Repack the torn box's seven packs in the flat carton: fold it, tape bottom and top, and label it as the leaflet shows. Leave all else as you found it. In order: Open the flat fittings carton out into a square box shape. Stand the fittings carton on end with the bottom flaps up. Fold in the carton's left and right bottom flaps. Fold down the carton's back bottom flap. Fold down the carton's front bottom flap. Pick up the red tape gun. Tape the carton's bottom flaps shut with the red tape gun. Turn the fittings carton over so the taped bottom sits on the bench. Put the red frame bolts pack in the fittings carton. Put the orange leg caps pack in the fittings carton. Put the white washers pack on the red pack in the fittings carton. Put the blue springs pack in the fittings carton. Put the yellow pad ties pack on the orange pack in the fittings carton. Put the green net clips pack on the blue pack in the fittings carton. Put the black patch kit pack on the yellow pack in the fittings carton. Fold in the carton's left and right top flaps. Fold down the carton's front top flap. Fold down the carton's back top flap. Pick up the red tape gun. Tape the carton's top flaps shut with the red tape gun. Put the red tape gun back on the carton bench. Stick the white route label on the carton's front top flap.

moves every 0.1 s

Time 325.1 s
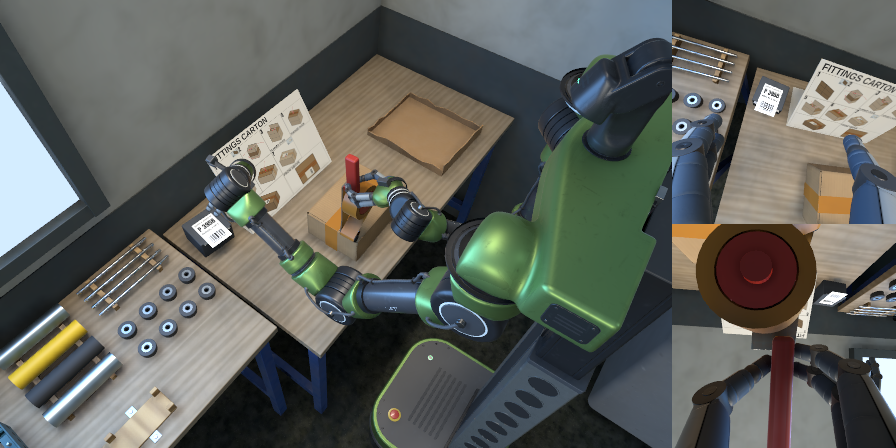C554 R515751467427543553447514416016t500481645i512516645m488513646e623766433 L434746460465585540552483584126t500575645i512426647m488426647e508743378

B526443500
B527439499
B529436499
B530434500
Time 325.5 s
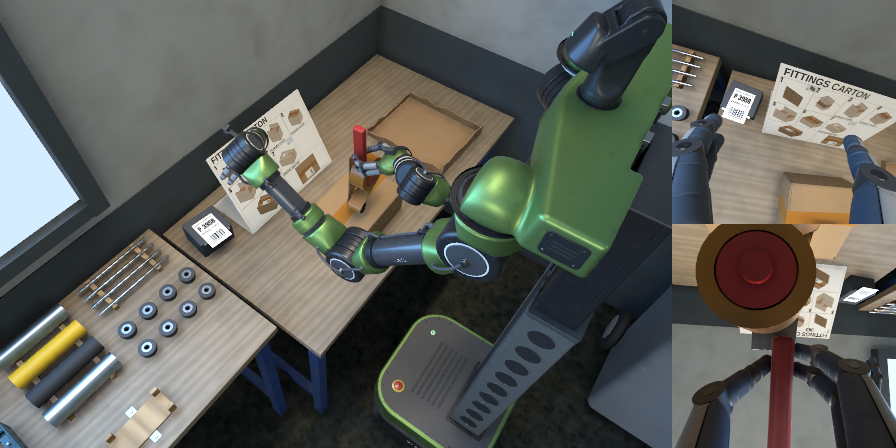C554 R521751494427544553447514416016t500481645i512516645m488513646e629766459 L440747488465585540552483584126t500575645i512426647m488426647e513743405

B531432500
B531430500
B532430500
B532430500
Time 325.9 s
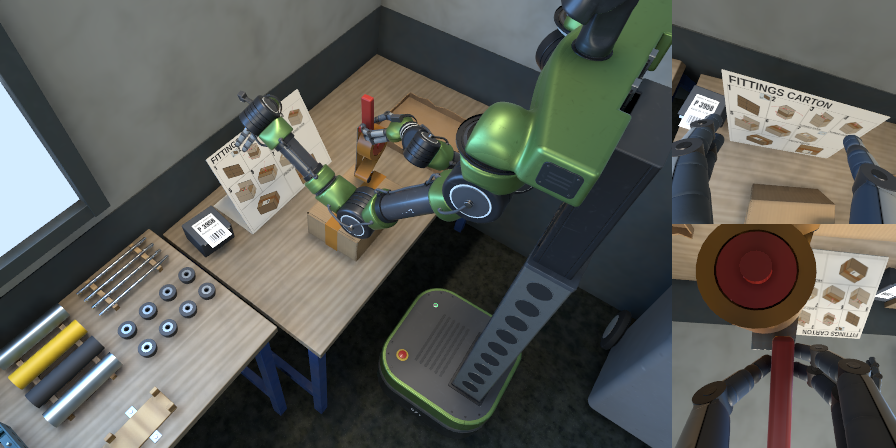C554 R527751525427544553447514416016t500481645i512516645m488513646e635766490 L446746518465585540552483584126t500575645i512426647m488426647e520743435

B532430499
B531431499
B530432500
B529435500
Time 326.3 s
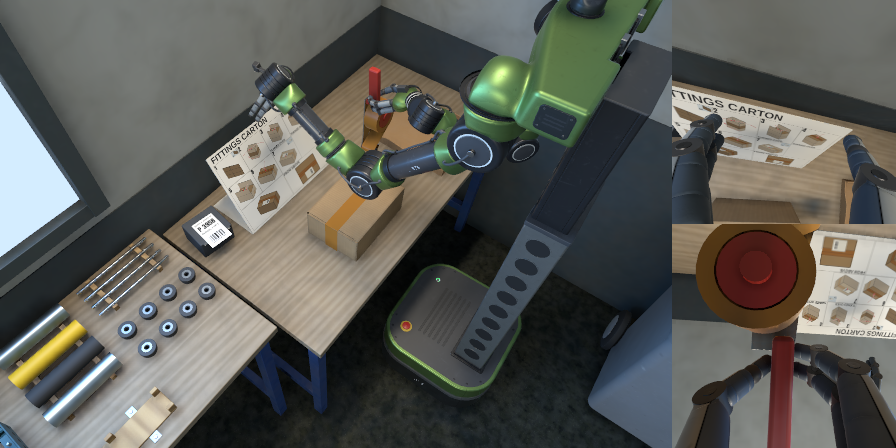C554 R534752556427544553447514416016t500481645i512516645m488513646e642766520 L453747549465585539552483584126t500575645i512426647m488426647e526743466

B528437500
B527441500
B525445500
B523449500
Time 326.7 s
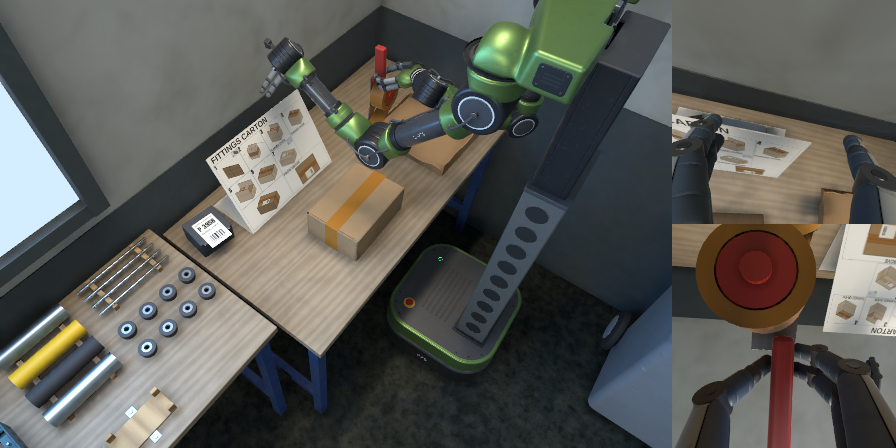C554 R539752582427544553447514416016t500481645i512516645m488513646e647766547 L458747575465585539552483584126t500575645i512426647m488426647e532743492

B521454500
R501498497 B519459500
B516465500
B513470500
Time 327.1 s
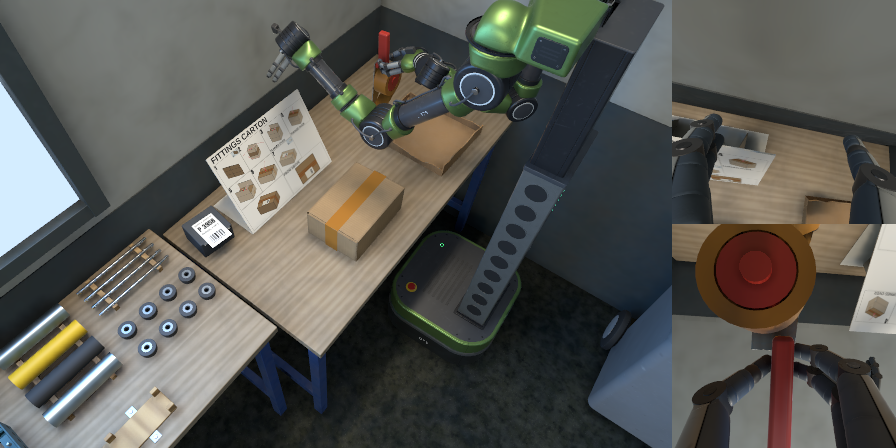C554 R543752599427544553447514416016t500481645i512516645m488513646e651766566 L462747593465585539552483584126t500575645i512426647m488426647e535743511

B511476500
B508482500
B505489500
hold
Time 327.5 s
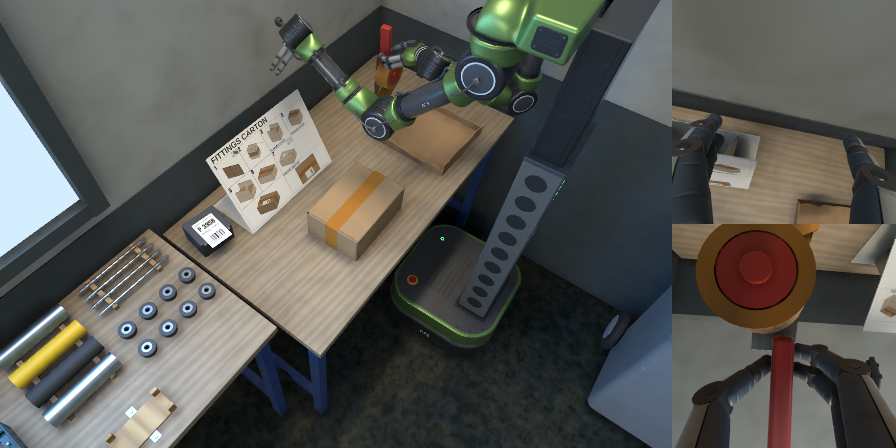C554 R545752606427544553447514416016t500481645i512516645m488513646e653766574 L464747600465585539552483584126t500575645i512426647m488426647e537743519

hold
hold
R487511514 L505507490499499501500
R473524533499500499500 L509515484497498501500
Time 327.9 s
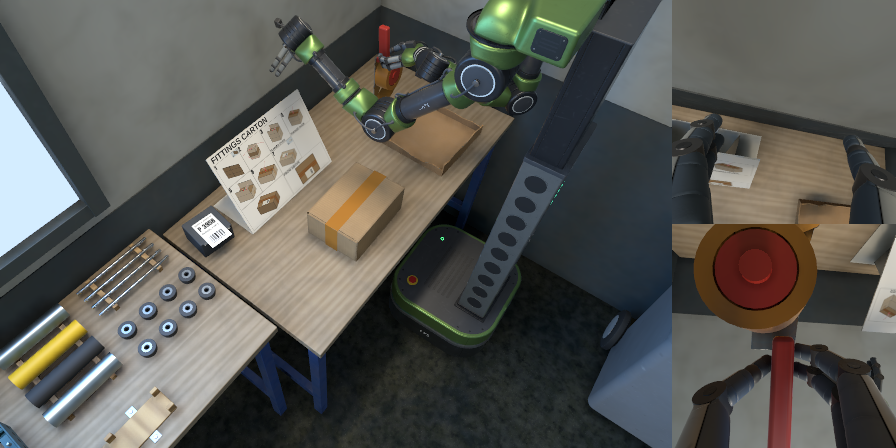C554 R543753607428544553447514416016t500481645i512516645m488513646e652766574 L464747598464585539552483584126t500575645i512426647m488426647e537743519

R462535549 L514523479496497502500
R458538553 L515525476495497502500
R458538552499500500500 L515526474495497503500
R459536550498500500500 L515525472495497502500
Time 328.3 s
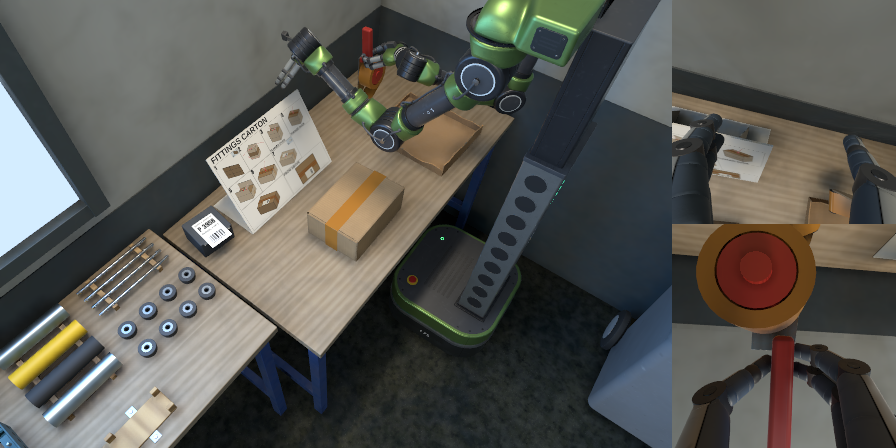C554 R531764621428545553447513416016t500481645i512516645m488513646e645766575 L467754592462586534550488586126t500575645i512426647m488426647e544749515

R463532545 L515525472495496502500
R467529541 L515525473495496502500
R473526534499500499500 L515526473495496502500
R479525528 L515526473495497503500
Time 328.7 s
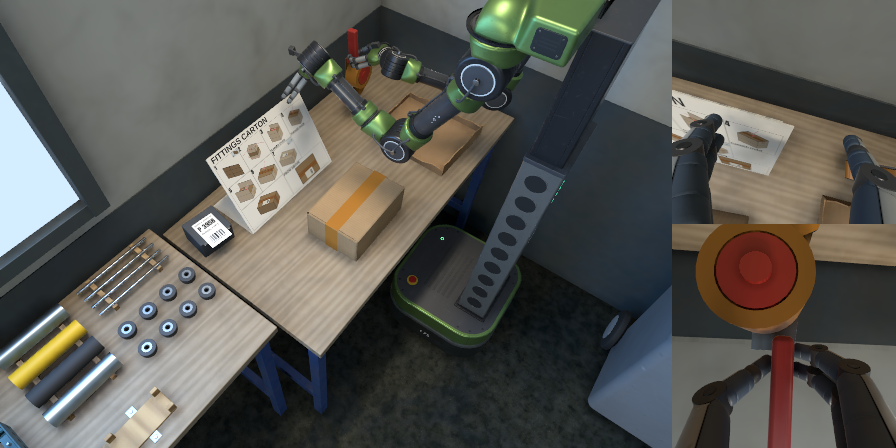C554 R518775636428546552447512416016t500481645i512516645m488513646e635764577 L472764582458586527546494589126t500575645i512426647m488426647e551755510

R486524519 L515526473495497503500
R492523511499498499500 L514524475496497502500
R493519506496491493500 L511517481
R492513505492482486500 L507509489498499501500
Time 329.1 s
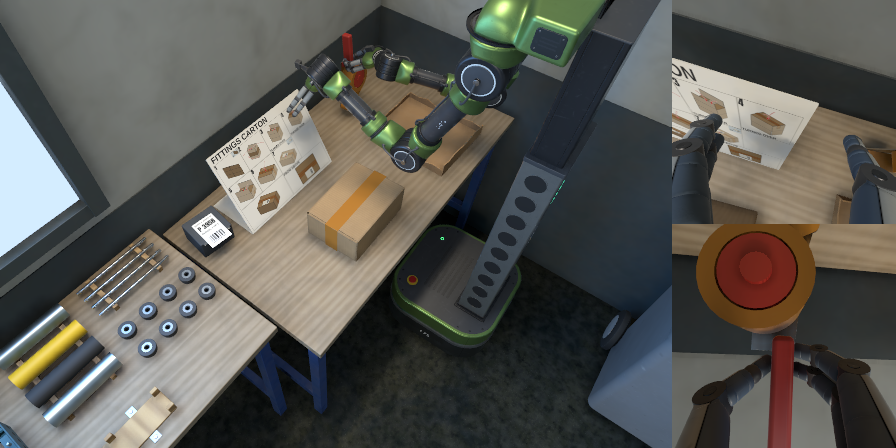C554 R515783640428550548451512414016t500481645i512516645m488513646e631763579 L476771575455586523544499590126t500575645i512426647m488426647e559759504

R489509505490474480500
R488508504490470477500
R487511501491469475500
R486512498493469474500
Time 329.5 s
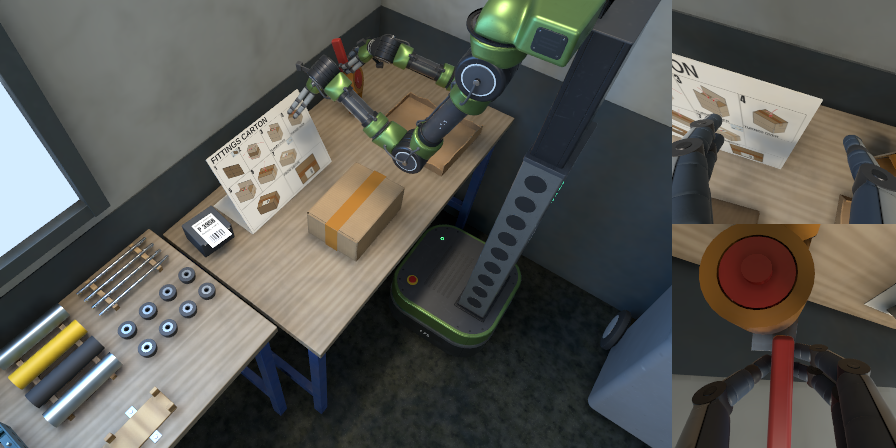C554 R511786641431569522478510403016t500481645i512516646m488513646e627762583 L476772574455587522544500590126t500575645i512426647m488426647e560760504

R487516495496469473500
R488518492498469473500
R490521490500469473500
R491524488502469473500
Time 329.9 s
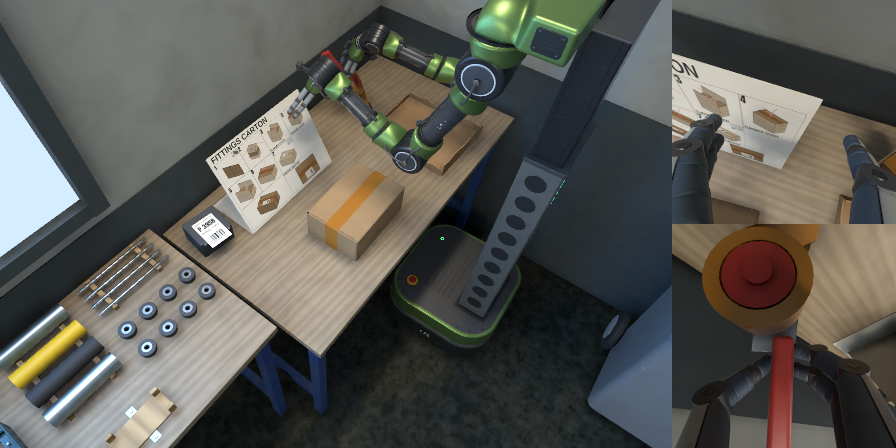C554 R507794638453588497518507402016t500481645i512516646m488513646e617757589 L476771574455587522544500590126t500575645i512426647m488426647e560760504

R493527485504469473500
R495530483507469473500
R498533481509469474500
R501534481511469475500
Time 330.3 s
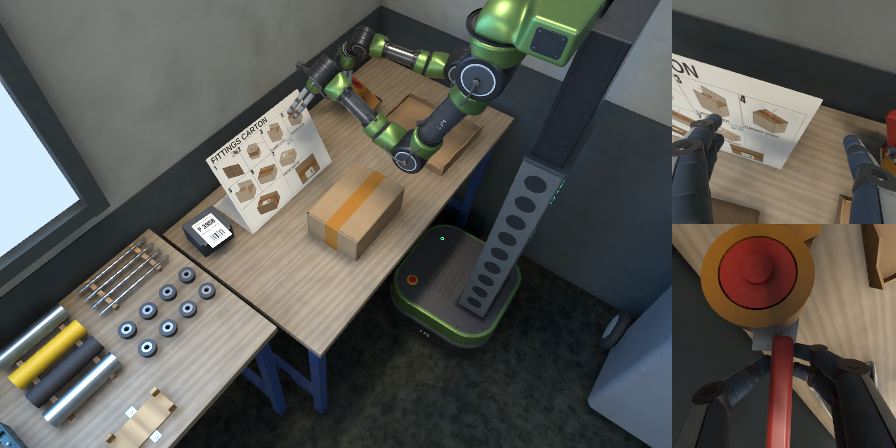C554 R505804632483598493551503414016t500481645i512516646m488513646e607752592 L476771574455587522544500590126t500575645i512426647m488426647e560760504

R504537481513469476500
R507539481515469478500
R510541482517469479500
R512542483519469481500
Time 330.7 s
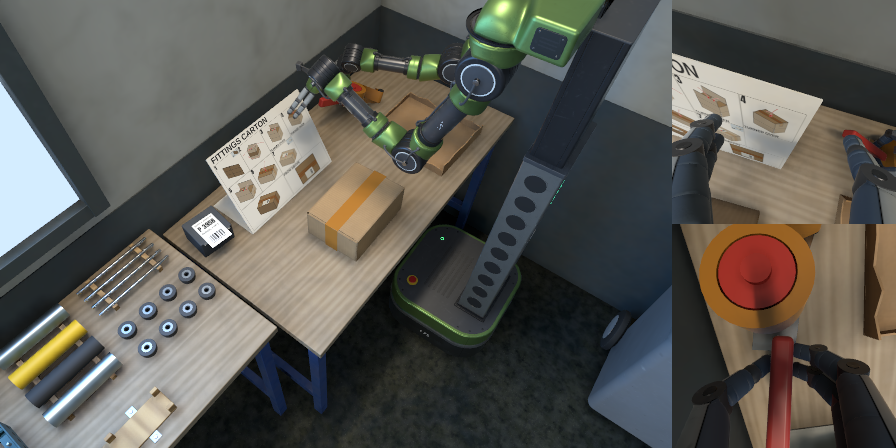C554 R508817627508599507577498436016t500481645i512516646m488513646e600748590 L476771574455587522544500590126t500575645i512426647m488426647e560760504

R515543484520469482500
R517542485520471485500
R513531490515478490500
R509518494509487495500
